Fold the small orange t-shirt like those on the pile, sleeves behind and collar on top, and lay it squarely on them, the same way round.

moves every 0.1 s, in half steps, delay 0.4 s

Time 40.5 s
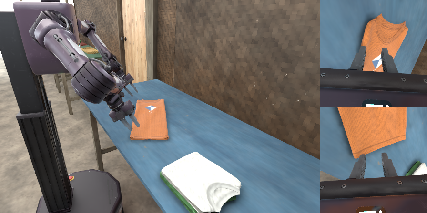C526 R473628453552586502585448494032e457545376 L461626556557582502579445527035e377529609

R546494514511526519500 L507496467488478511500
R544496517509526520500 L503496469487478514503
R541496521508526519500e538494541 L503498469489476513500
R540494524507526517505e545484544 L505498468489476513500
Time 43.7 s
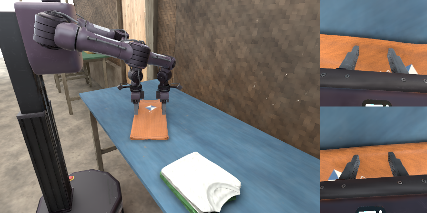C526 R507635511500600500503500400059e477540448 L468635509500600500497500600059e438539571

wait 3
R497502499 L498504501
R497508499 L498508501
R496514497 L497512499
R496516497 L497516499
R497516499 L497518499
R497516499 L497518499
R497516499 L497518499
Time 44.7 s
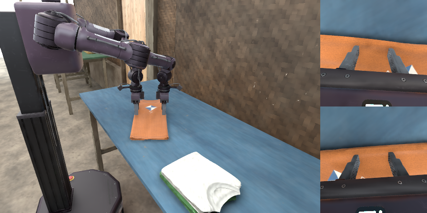C526 R507636511500600500503500400059e477541448 L468636510500600500497500600059e438539571

R497516499 L497516499
R497514499 L497514499
R496510497 L497510499
R496506497
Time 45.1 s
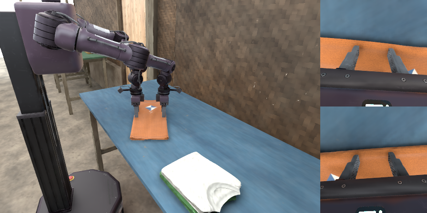C526 R507640511500600500504500400059e476542450 L468640510500600501497499600059e438542570

L498504501
hold
hold
R496504497500500500495 L497504499500500500495
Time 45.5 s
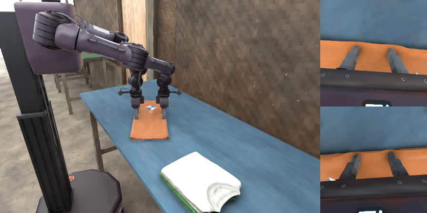C526 R507643511500600500504500400059e475544451 L468643510500600500497500600059e438543569

hold
hold
hold
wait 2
R496504497498500501493 L498504501500500500493
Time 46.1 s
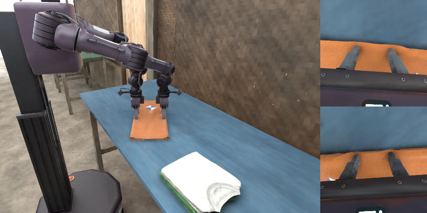C526 R507643511500600500504500400059e475544451 L468643510500600500497500600059e437543569

hold
hold
hold
R498504496500500500494 L498504501500500500494
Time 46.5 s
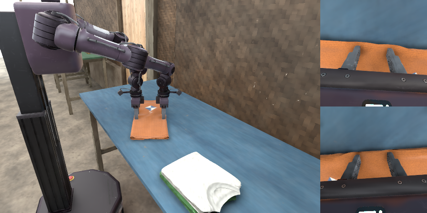C526 R507643511500600500504500400054e475544451 L468643510500600500497500600054e437543569

hold
hold
R497504495500502500494 L497504499502500499494
hold
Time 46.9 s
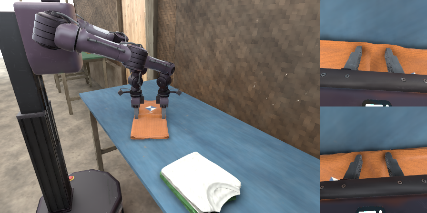C526 R507643511500600500504500400047e474544452 L468643510500600500497500600047e437543569

hold
R496504497500500500493 L496504500500500500494
hold
L498504501
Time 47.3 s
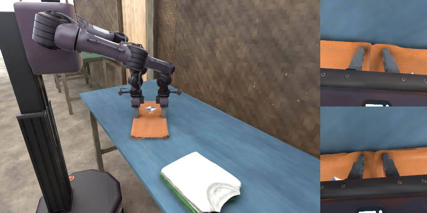C526 R507643511500600500503500400036e475544451 L468643510500600500497500600036e437543569

R498504496500500500494 L498504501501500502493
hold
L496504500500500500500
R498504496498500501493 L496504500500500500494
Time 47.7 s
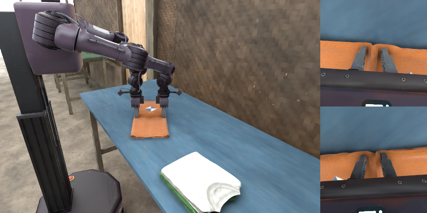C526 R507643511500600500503500400029e475544451 L468643509501600500497500600030e437543570

hold
L498504501
hold
R495504496500500500493 L498504501500500500493
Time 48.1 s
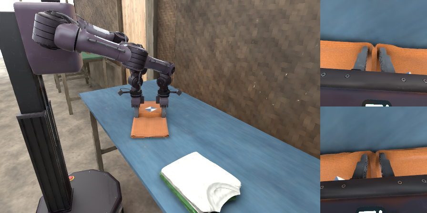C526 R507643511500600501503501400024e475544451 L468643509500600500497500600024e437543569

hold
R498504496
hold
R498504496500500500496 L496502500500500500495
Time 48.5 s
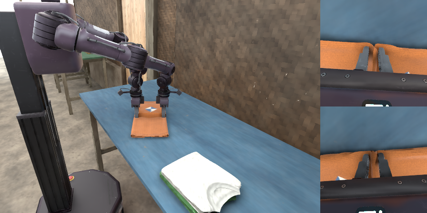C526 R507643511500600500503500400018e474544452 L468643510500600500497500600019e437543569

hold
L498504501
hold
hold
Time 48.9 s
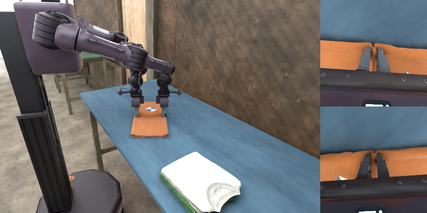C526 R507643511500600500504500400008e475544452 L468643510500600500497500600009e437543570

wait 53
R496500497 L498500501
R496492497e497490506 L498490501e504484495
R498478496e497476506 L498476501e504470495
R497462499e498464505 L497462499e501464497
R496450497e501460502 L495452498e500460500
